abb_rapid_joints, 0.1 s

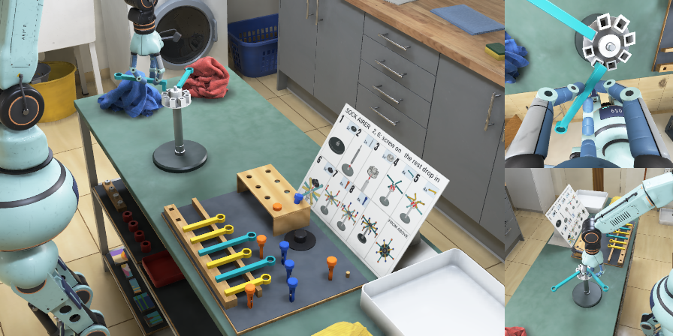R joints -15 6 117 -3 52 144, 388 97 274, 2 -1 -100, -60 -80 0, 20, tips 0 -16 147, 17 9 147, -17 8 147. Torso joints 315. Base. Camera -159 -1608 1158, 38 73 -56, 89 -46 0
MoveAbsJ [-14.9,6.2,116.6,-2.7,51.7,143.6], vmax, fine, tool0;
g_MoveTo 19.6;
Set_thumb [0.0,-15.9,146.7];
Set_index [16.6,8.7,147.1];
Set_middle [-17.0,8.0,146.7];
Set_torso [314.8];
Set_base [0.0,0.0,0.0];

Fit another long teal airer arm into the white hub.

MoveAbsJ [-14.9,6.1,116.9,-2.7,51.5,143.1], vmax, fine, tool0;
g_MoveTo 4.9;
Set_thumb [0.0,-7.5,142.6];
Set_index [13.9,2.6,145.2];
Set_middle [-13.9,1.7,144.2];
Set_base [0.0,-0.2,0.0];
